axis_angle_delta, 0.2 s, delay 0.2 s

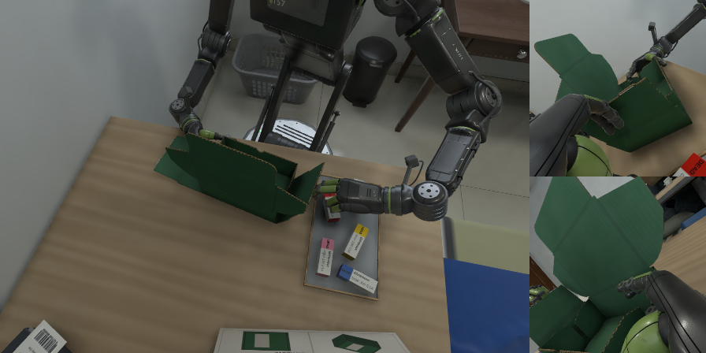R 431 -32 73, -12 99 -12, 96 15 23, 96, tips 15 -10 123, 24 106 124, 6 106 125, -10 40 66, -21 39 60. L 440 289 118, 12 -42 -90, -22 87 -44, 58, tips 15 -10 125, 24 -84 125, 6 -83 126, -9 -40 66, -21 -39 59. Base. Camera 778 271 798, -41 -20 -89, -48 88 2

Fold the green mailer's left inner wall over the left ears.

right position: 0.0 0.0 -1.1; rotation: 0.13 0.99 0.11 3.5; thumb: 0.1 0.3 0.1; index: -0.1 -0.1 0.0; middle: -1.0 -0.6 0.1; ring: -0.1 0.1 0.2; little: 0.0 0.0 0.0
left position: 0.2 -0.8 0.5; rotation: 0.84 0.31 -0.44 3.0; gripper: 6.0; thumb: 0.0 0.1 0.0; index: 0.0 -0.1 0.0; middle: 0.0 -0.1 0.0; little: 0.0 0.0 0.0
base: 0.0 0.0 0.0
